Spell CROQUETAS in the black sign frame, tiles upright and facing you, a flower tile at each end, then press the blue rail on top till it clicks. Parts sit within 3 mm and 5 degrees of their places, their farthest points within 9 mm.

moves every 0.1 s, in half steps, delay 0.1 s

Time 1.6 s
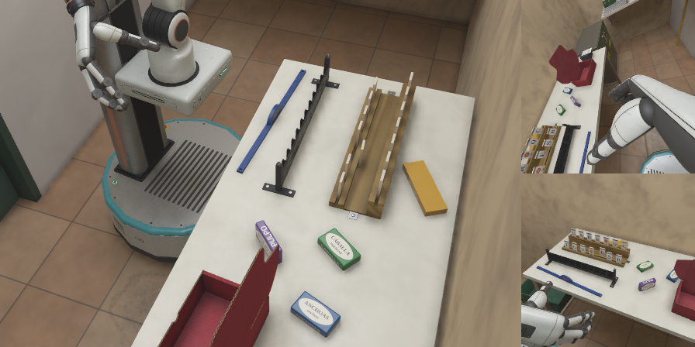C549 R425714511582555483459535416136t521485675i530648677m506649678r482650673l460647646e437667641

hold
R500494500
R500484500e500484500
R502470499e500468500
R502456499e500458500
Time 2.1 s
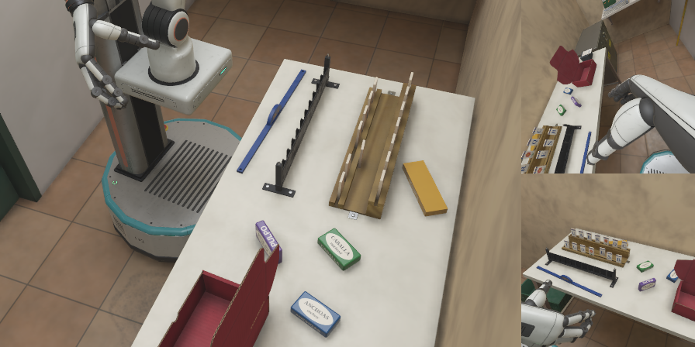C549 R425710511582554483459535416136t521485675i530648677m506649678r482650673l460647646e437664641

R500448500e500458500
R500448500e500458500
R502456501e500460500
R502460501e500460500
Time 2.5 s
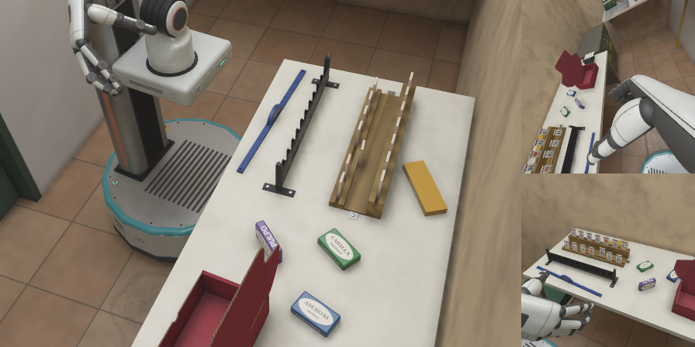C549 R425699511582555483459535416136t521485675i530648677m506649678r482650673l460647646e437655641

R500462500e500460500
R500464500e499460498
R502464499e500460500
R502458499e500458500
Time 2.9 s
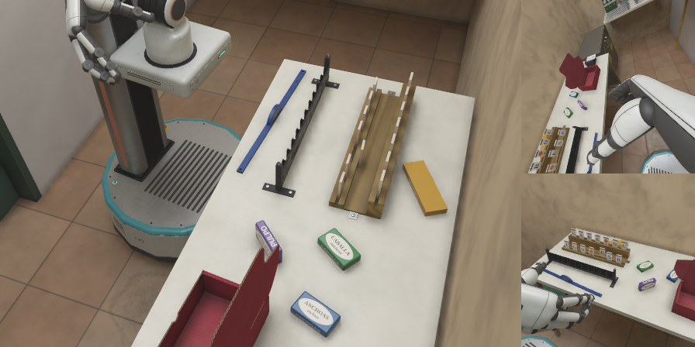C549 R425691511582555483459535416136t521485675i530648677m506649678r482650673l460647646e437646641

R500458500e500458500
R500468500e500458500
R502482499e500468500
hold
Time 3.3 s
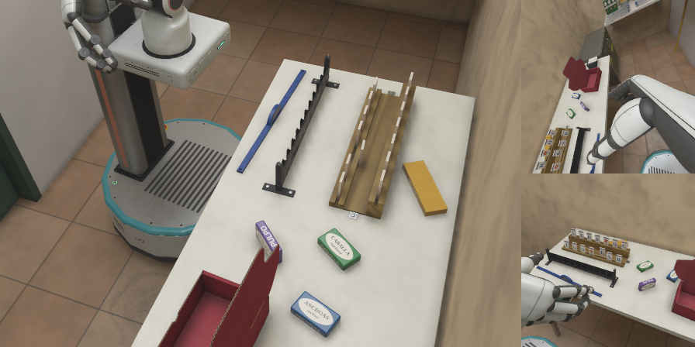C549 R425684511582555483459535416136t521485675i530648677m506649678r482650673l460647646e437638641

hold
hold
hold
hold
B501498500
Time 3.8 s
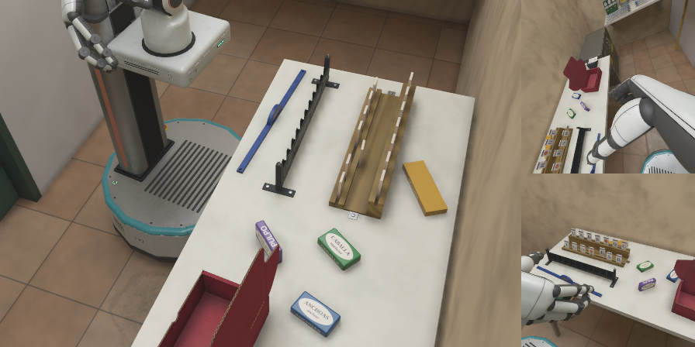C549 R425684511582555483459535416136t521485675i530648677m506649678r482650673l460647646e437638641

B502491500
B504480500
B506469500
B509460500
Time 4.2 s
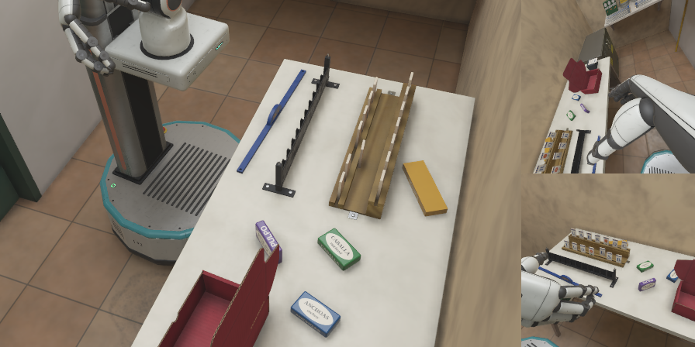C549 R424684506582555482458535416136t521484675i530648677m506649678r482650673l460647646e436638638

B511452501
B512446501
R499500498 B513441500
B513437500
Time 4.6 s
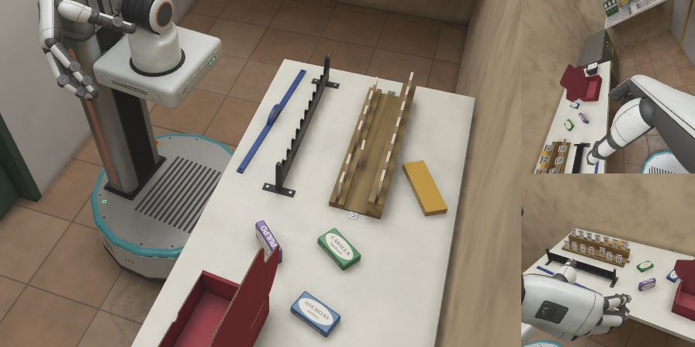C549 R418684484582555482459535416136t521484675i530648677m506649678r482650673l460647646e431638618

B514435501
B514434501
B514436500
B513438500
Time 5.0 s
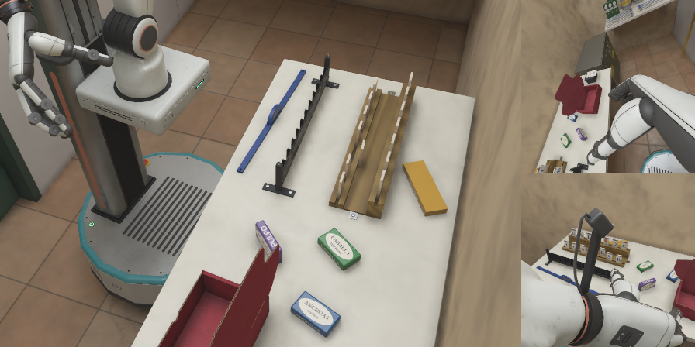C549 R410684453582555483459535416136t521484675i530648677m506649678r482650673l460647646e422638583

B512444500
B511450501
B509459501
B507468500
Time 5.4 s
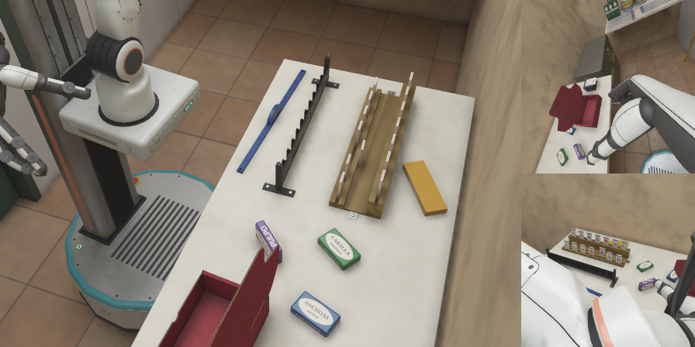C549 R404684430582555483459536416136t521484675i530648677m506649678r482650673l460647646e416638561

B505477500
B503487500
hold
hold
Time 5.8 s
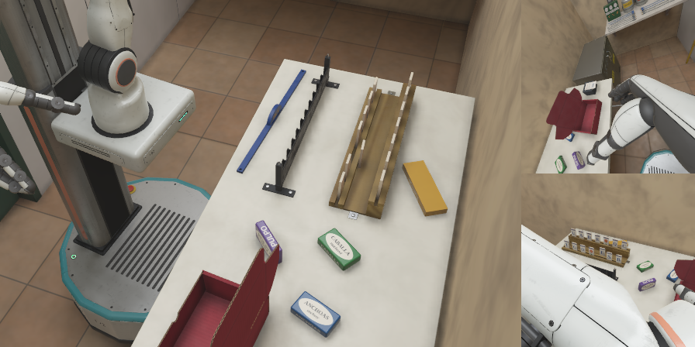C549 R402685424582555483459536416136t521484675i530648677m506649678r482650673l460647646e414638555

hold
hold
hold
hold
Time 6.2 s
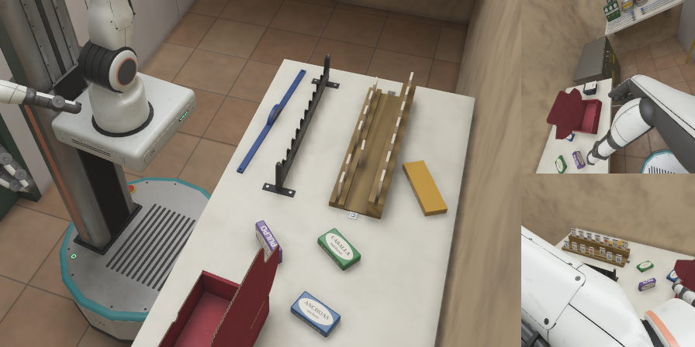C549 R403684425582554483459535416136t521484675i530648677m506649678r482650673l460647646e415638555

Ri501500500r500491501l500499501
Ri502500500m502500500r500454496l502475509
Ri503500500m503500500r502414462l507431500
Rr503423433l510412463
Rr503458429l507438436
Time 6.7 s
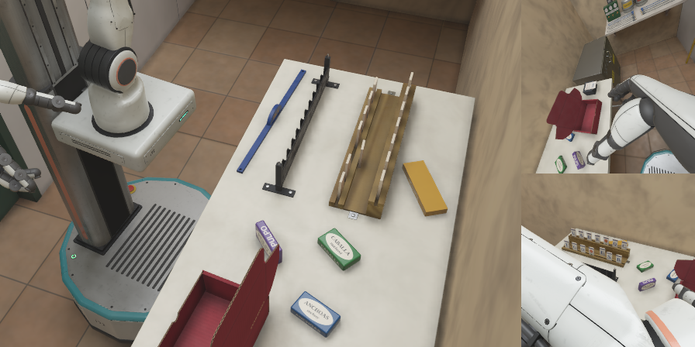C549 R403684425582554483459535416136t521485675i532648677m507649678r483600666l462617655e415638555

Ri501500500r502491458l503478441
Rl500499471
Rr500500497l501500495
R506502500501498502500t500505501i500492501m500495500r500500498l501500497
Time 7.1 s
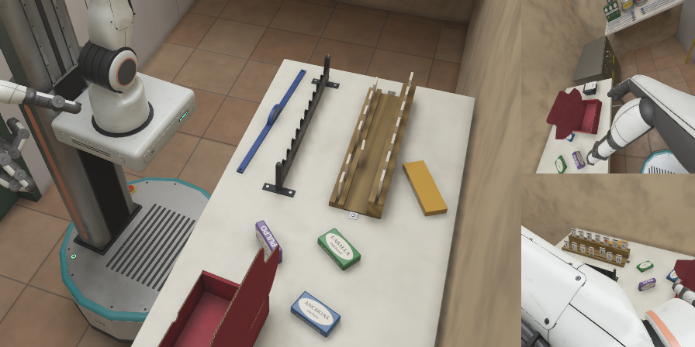C549 R403684425582555483459535416136t521484675i534648677m509649678r486557596l469555587e415638555

R518508499502494506500t500510501i500487501m500489500
R537518498503488512500t500511501i500486500m500488500l500501497
R562532497505482519500t500513500i500489500m500488500
R581540500505476524500t500512500i500488500m500488500
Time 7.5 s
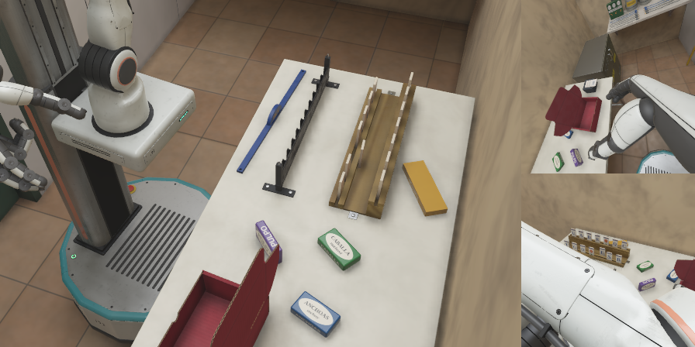C549 R406687425580558488462535414122t522494676i533635678m508639678r486557594l470555585e413638555

R592544503504470528500t500513500i500487500m500488500
R595542506501468531500t500513500i500488500m501488500
R597540512497466532500t500513500i500488500m501488500
R598538516494466531500t500511500i500488500m500488500
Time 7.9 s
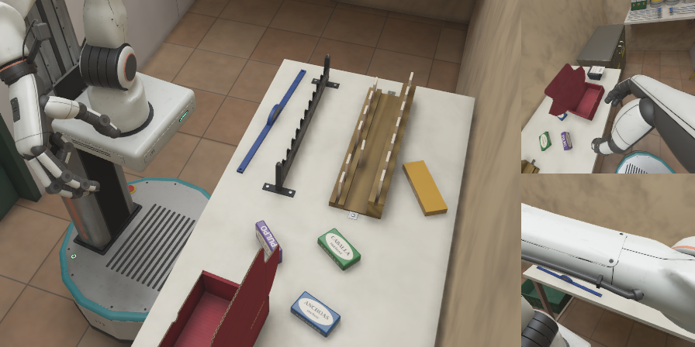C549 R427698427565576507476530408088t522511677i533619678m509623678r486557594l470556585e404637557

R601538519492464529500t500510500i500488500m500488500
R600536521489464526500t500510500i500488500m500488500
R599534526486464525500t500509500i500488500m500488500
R600532530486464523500t500509500i500488500m500488500
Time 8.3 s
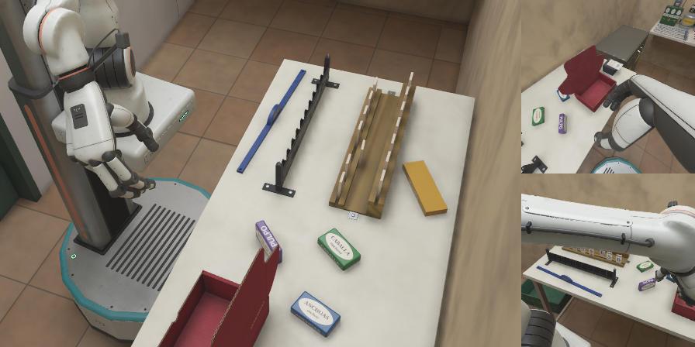C549 R445706431545588516494521403064t522522677i533605678m509610678r486557594l470556585e398637555

R601530534485462521500t500509500i500489500m500488500
R600530536485462519500t500510500i500495500m500489500
R597528541484464515500t500510500i500497500m500495500
R596528545485464513500t500501500i500498500
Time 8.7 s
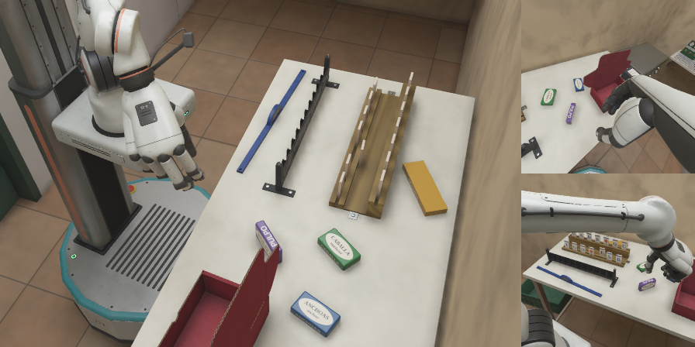C549 R465713437523596516519512402038t522534677i533592678m509595678r486557594l470556585e393636550

R595526550485462513500t501510498i499493499m500494498r500500497l501500498
R594526552484462511500t500503500i500499500m500498500r500500499l501500500
R589524556484464509500t500507499i500498499m500497499l500500499
R585522559485466506500t500513497i500495498m500494498r500501497l500501497
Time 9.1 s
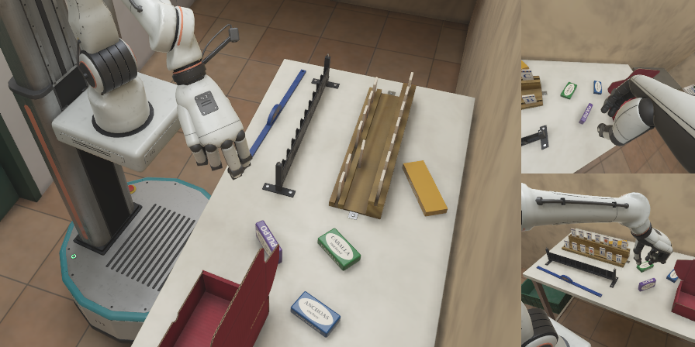C549 R485719447508599508545504411024t522543676i533587678m509589677r486557592l470556584e391635544

R583522564487466504500t499500500i500502500m500501500r500500501l500500501
R580524569488464503500m500503501
R577524572488464503500l500500502
R571522573488466501500
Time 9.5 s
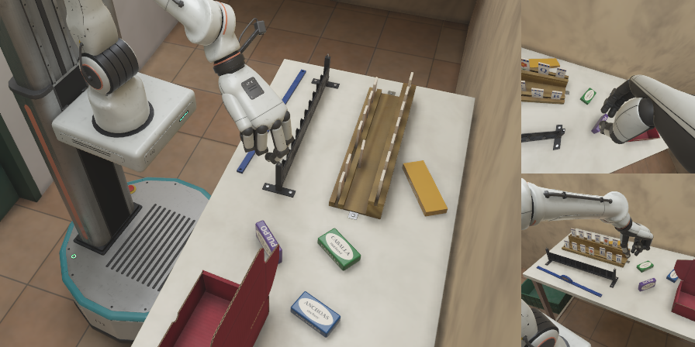C549 R503724461501600498567498425022t521546675i533589677m509589677r486557593l470556584e393635539

R568520578488468501500
R565520583490466501500l501500500
R561520584492466500500
R552520581492470500500
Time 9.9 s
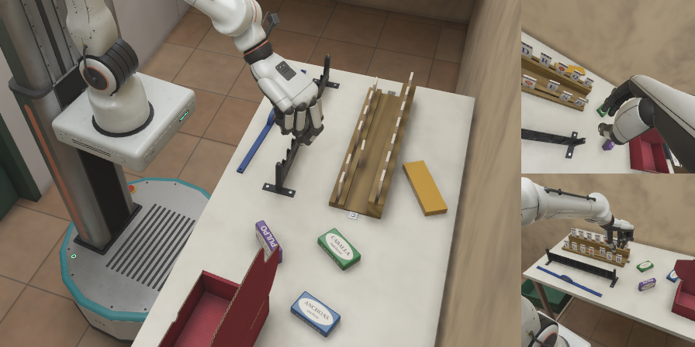C549 R519729477500599488583494445026t521543676i533590678m509591678r486557594l470556584e397634535

R544516575493472498500
R532514562496478499500
R518510543498486499500
R509504523499492498500
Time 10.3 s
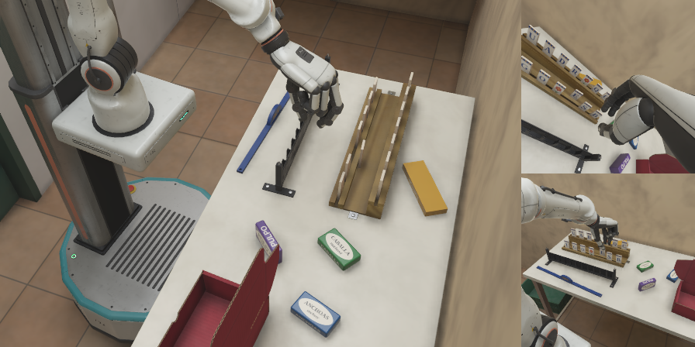C549 R529732493502598481593491464027t521543676i533590678m509591678r486557594l470556585e401634533

R502502508
hold
R498500499502500499500
hold
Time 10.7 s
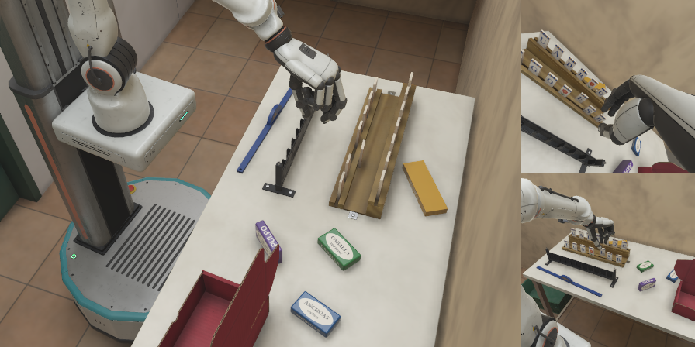C549 R531733496503598481594491467027t521543676i533590678m509591678r486557594l470556585e401634533

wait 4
R498498499
hold
R498498499
R498498499
hold
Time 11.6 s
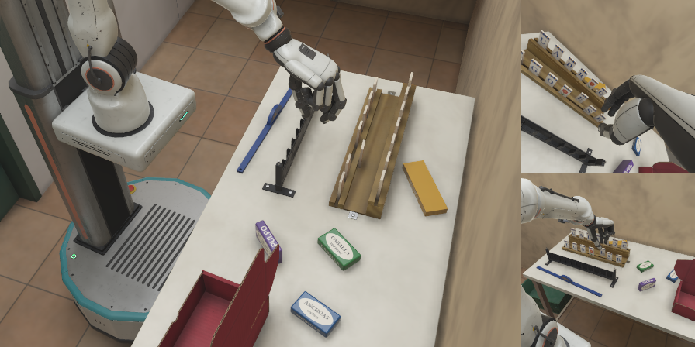C549 R530733496503598481594491467027t521543676i533590678m509591678r486557594l470556585e401634533

R500498500
R508504506498500501500
R518512513496500501500
R536524525494500502500
R556532536492500502500
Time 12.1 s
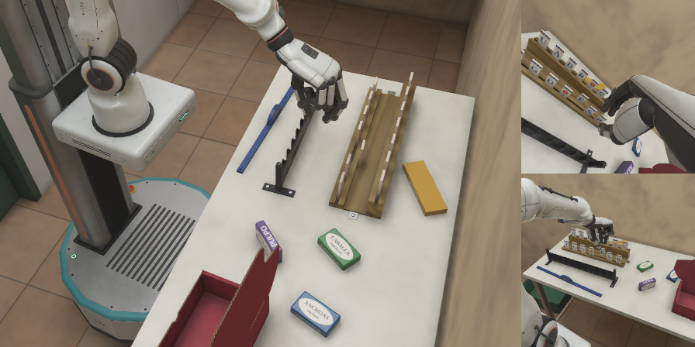C549 R533735497502598479594491468027t521543676i533590678m509591678r486557594l470556585e406634532

R569540547490500503500
R574544550488500503500
R575548551488500503500
R572548548490500503500
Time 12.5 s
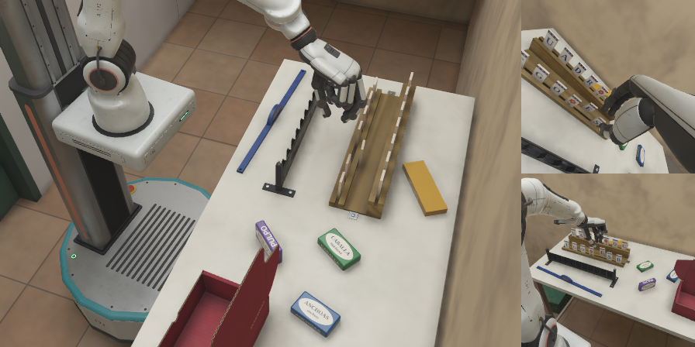C549 R548744507499596472594492468027t521543676i533590678m509591678r486557594l470556585e426638533

R562546543492498500500
R552544535492498500500
R534536524
R518526513498500499500
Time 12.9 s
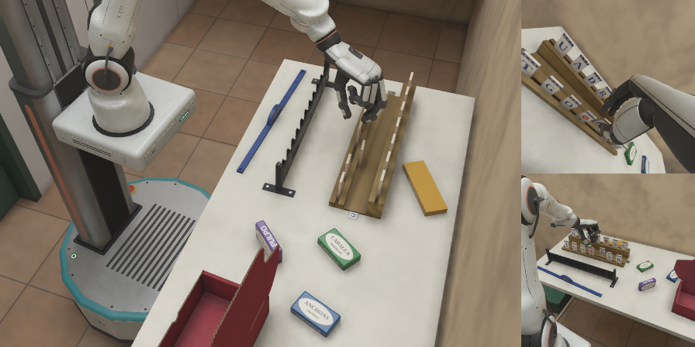C549 R561754516496594466595492469027t521543676i533590678m509591678r486557594l470556585e442644536

hold
R498500499
hold
hold
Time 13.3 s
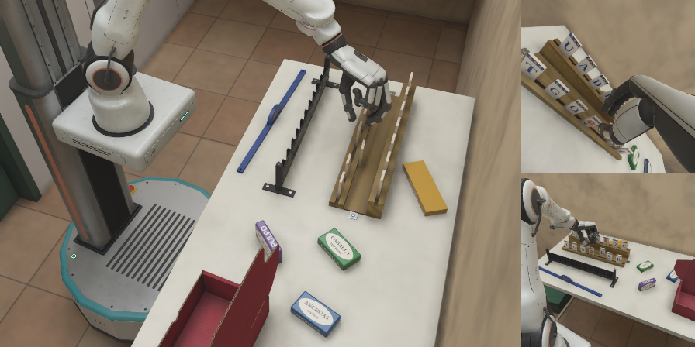C549 R563757516497594465595491469027t521543676i533590678m509591678r486557594l470556585e443644537

hold
R498506499t500503500i500496500m500496500
R498516499500498500500
R497526497m500495500
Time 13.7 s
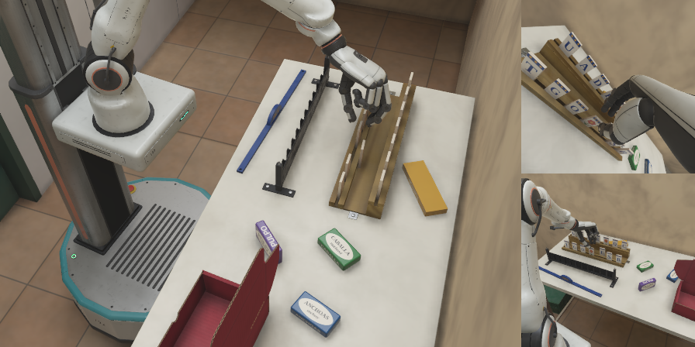C549 R563759516497594465595491469022t521545676i533588678m509588678r486557594l470556585e444645537

R499530496t500503500i500496500m500495500
R498526499i500496500m500495500
R498516499t500503500i500496500m500495500
R498506499t500503500i500496500m500495500
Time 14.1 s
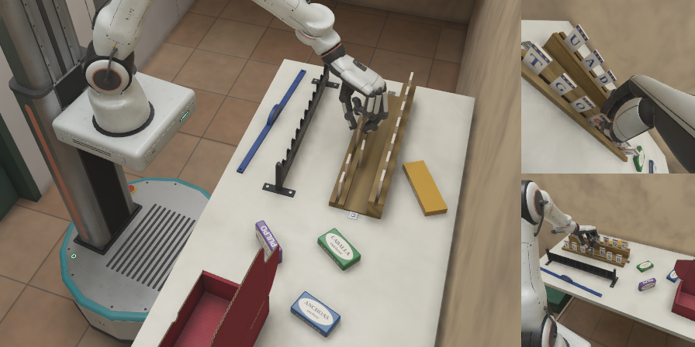C549 R563764516497594465595491470014t521548676i533583678m509582678r486557594l470556585e446646537

Ri500496500m500495500
Rt500503500i500496500m500495500
Rt500503500i500495500m500495500
R498492501t500503500i500496500m500496500
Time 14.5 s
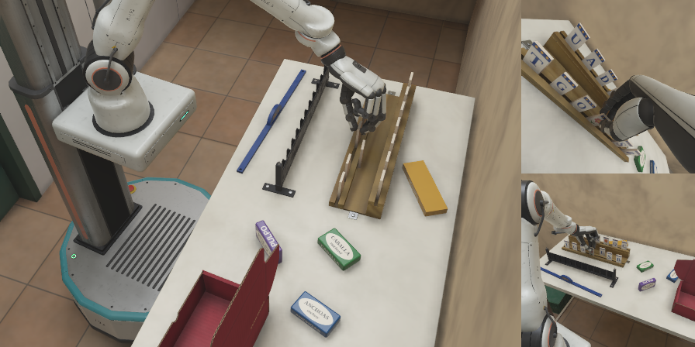C549 R563765516497594465595491470005t521551676i533578678m509577678r486557594l470556585e447647537

R498486501t500499500i500495500m500499500
R498478499t500503499i500499499m500498499
R496474499t501509498i499498499m499496498r500501497l500500497
R495474504t502515496i499497498m499494497r500500496l500500496
